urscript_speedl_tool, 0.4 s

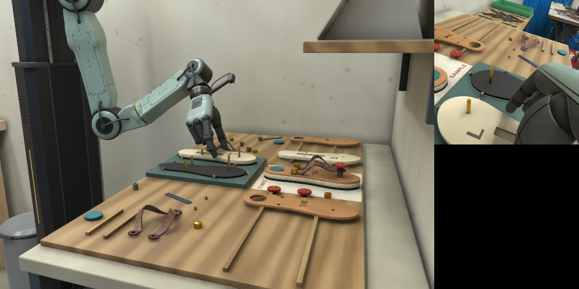R 2 282 1062, 37 92 -13, -33 0 -94, 47, tips 20 11 149, 19 99 150, 8 54 76, -13 52 67. Base. Camera 343, 0 25 97, 100 0 0

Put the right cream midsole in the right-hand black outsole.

speedl(in_tool([0.182, -0.063, -0.037, -0.02, -0.02, 0.02]), a=5)
rq_move(138)
set_thumb([0.000, -0.008, 0.000])
set_index([0.000, 0.013, 0.000])
set_middle([0.000, -0.003, 0.026])
set_ring([0.000, -0.009, 0.027])
set_base([0.000, 0.000, 0.000])
